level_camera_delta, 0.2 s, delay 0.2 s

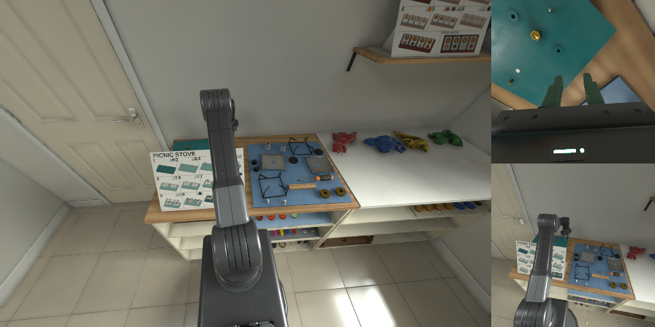R -96 653 851, 0 100 0, 61 0 79, 32. Base. Head -6 46. Camera 759, 0 72 69, 100 0 0

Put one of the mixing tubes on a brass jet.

R603502501500472500513 B500500500
